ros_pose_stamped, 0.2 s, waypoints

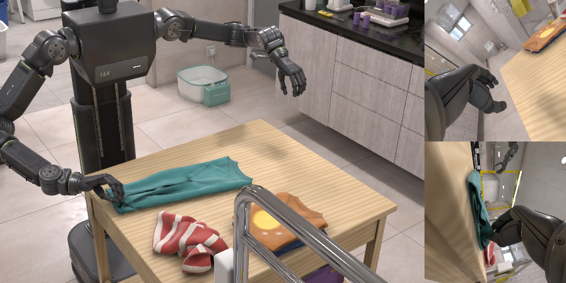R 512 -212 853, 79 32 -51, 0 85 53, 1, tips 14 34 103, 18 48 106, 3 48 105, -11 44 102, -23 45 92. L 500 426 1022, 26 0 -97, -97 0 -26, 40, tips 12 -13 104, 18 -66 105, 3 -66 105, -10 -66 102, -23 -68 92. Base. Camera 1723 -670 1776, -73 47 -50, 54 84 -1
right_pose: {position: {x: 0.5121, y: -0.2120, z: 0.8529}, orientation: {x: 0.123, y: 0.861, z: 0.249, w: 0.425}}
right_gripper: {position: 0.0013}
right_thumb: {thumb_x: 0.0136, thumb_y: 0.0345, thumb_z: 0.1032}
right_index: {index_x: 0.0180, index_y: 0.0483, index_z: 0.1058}
right_middle: {middle_x: 0.0035, middle_y: 0.0484, middle_z: 0.1053}
right_ring: {ring_x: -0.0106, ring_y: 0.0442, ring_z: 0.1025}
right_little: {little_x: -0.0235, little_y: 0.0452, little_z: 0.0915}
left_pose: {position: {x: 0.5000, y: 0.4265, z: 1.0218}, orientation: {x: -0.701, y: 0.701, z: -0.092, w: 0.093}}
left_gripper: {position: 0.0397}
left_thumb: {thumb_x: 0.0121, thumb_y: -0.0135, thumb_z: 0.1041}
left_index: {index_x: 0.0176, index_y: -0.0657, index_z: 0.1051}
left_middle: {middle_x: 0.0034, middle_y: -0.0658, middle_z: 0.1051}
left_ring: {ring_x: -0.0105, ring_y: -0.0657, ring_z: 0.1023}
left_little: {little_x: -0.0233, little_y: -0.0679, little_z: 0.0920}
base: {forward: 0.0000, left: 0.0000, turn_left: 0.000}

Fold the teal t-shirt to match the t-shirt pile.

right_pose: {position: {x: 0.5117, y: -0.2124, z: 0.8536}, orientation: {x: 0.122, y: 0.861, z: 0.249, w: 0.425}}
right_gripper: {position: 0.0169}
right_thumb: {thumb_x: 0.0126, thumb_y: 0.0235, thumb_z: 0.1042}
right_index: {index_x: 0.0180, index_y: 0.0543, index_z: 0.1049}
right_middle: {middle_x: 0.0030, middle_y: 0.0538, middle_z: 0.1052}
right_ring: {ring_x: -0.0105, ring_y: 0.0548, ring_z: 0.1029}
right_little: {little_x: -0.0239, little_y: 0.0532, little_z: 0.0916}
left_pose: {position: {x: 0.5001, y: 0.4266, z: 1.0218}, orientation: {x: -0.701, y: 0.701, z: -0.092, w: 0.093}}
left_gripper: {position: 0.0399}
left_thumb: {thumb_x: 0.0121, thumb_y: -0.0133, thumb_z: 0.1041}
left_index: {index_x: 0.0176, index_y: -0.0658, index_z: 0.1051}
left_ring: {ring_x: -0.0105, ring_y: -0.0659, ring_z: 0.1023}
left_little: {little_x: -0.0233, little_y: -0.0680, little_z: 0.0920}
base: {forward: 0.0000, left: -0.0003, turn_left: 0.000}
